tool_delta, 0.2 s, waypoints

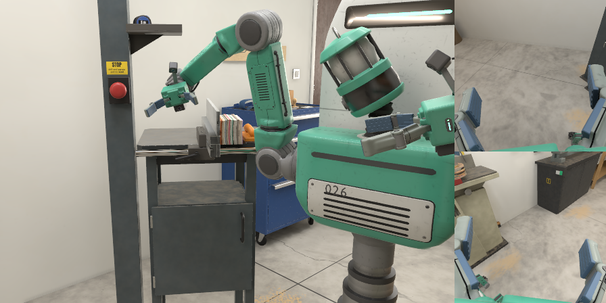R -153 121 1105, -2 24 -97, -96 26 8, 116. L 204 108 597, -89 28 35, 35 -7 93, 116. Base. Camera 1294, 0 22 98, 100 0 0

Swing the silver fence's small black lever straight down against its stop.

R498504495500500500500 L502504505500499500500 B499498500
